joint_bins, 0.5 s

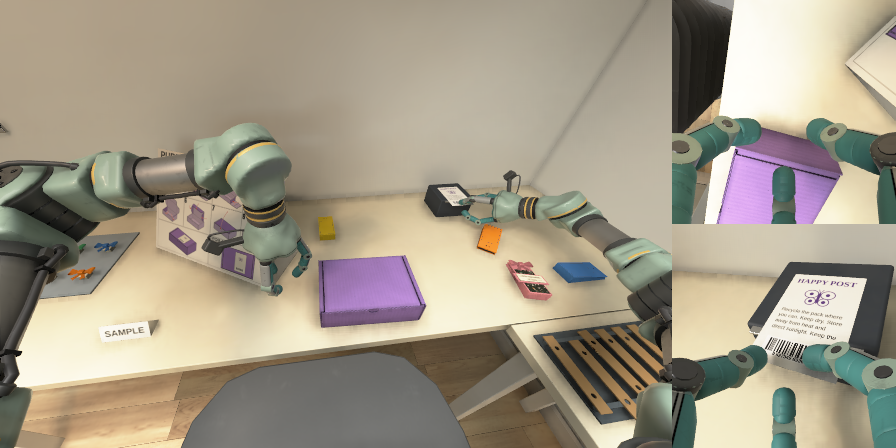R joints 60 64 -59 55 -60 54 -128, 657 -514 81, 77 45 -45, 9 -77 -63, 31, tips 0 -22 147, 21 12 146, -21 12 147. L joints 98 24 -81 118 -120 121 99, 392 61 150, 0 0 -100, 71 71 0, 38, tips 0 27 147, 23 -14 147, -24 -14 147. Torso joints 269. Base. Head -7 40. Camera 110 -13 514, 76 -9 -65, -12 -99 0

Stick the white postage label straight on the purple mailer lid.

134 119 127 113 124 135 123 25 128 134 128 124 125 128 132 125 128 128 128 128 128 128 128 128 69 128 128 128 128 128 128 128 128 128 128 128 128 128 128 128
